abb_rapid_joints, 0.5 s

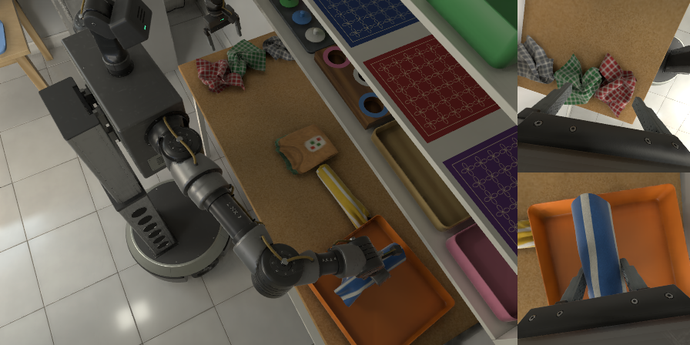R joints 89 91 -107 78 -49 -1 76, 406 -770 968, 37 -16 -91, -1 -99 17, 58. L joints 114 37 -122 118 -55 6 76, 495 218 1057, 10 -18 -98, -99 4 -11, 110. Torso joints 821. Base. Camera -63 -752 2175, 27 35 -90, 82 -57 2
T_ROB_R: MoveAbsJ [89.2,91.3,-107.0,77.7,-49.0,-0.7,76.0], vmax, fine, tool0;
T_ROB_R: g_MoveTo 57.6;
T_ROB_L: MoveAbsJ [114.1,37.0,-121.9,117.6,-54.9,6.1,75.7], vmax, fine, tool0;
T_ROB_L: g_MoveTo 109.6;
Set_torso [821.4];
Set_base [0.0,0.0,0.0];

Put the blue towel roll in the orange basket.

T_ROB_R: MoveAbsJ [89.4,91.7,-106.6,78.5,-49.4,-1.2,76.1], vmax, fine, tool0;
T_ROB_R: g_MoveTo 44.2;
T_ROB_L: MoveAbsJ [114.1,37.2,-121.9,117.7,-54.8,6.1,75.7], vmax, fine, tool0;
